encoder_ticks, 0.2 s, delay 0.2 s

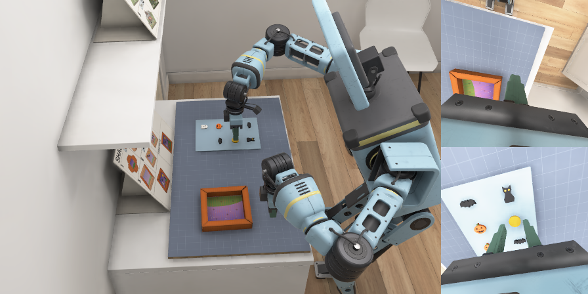R joints 128 41 -108 103 -84 78 -121, 506 -205 55, 0 0 -100, -2 100 0, 36. L joints 120 58 -81 124 97 -99 66, 412 254 134, 0 0 -100, 0 100 0, 0. Torso joints 406. Base. Camera 571 1129 1279, 0 -72 -70, -100 3 -2
3507,2519,823,3221,1096,2939,669,36,3409,2712,1127,3461,3156,924,2804,0,406,0,0,2048

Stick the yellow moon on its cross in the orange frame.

3478,2516,813,3217,1069,2915,673,46,3408,2712,1127,3461,3156,925,2804,0,406,0,0,2048
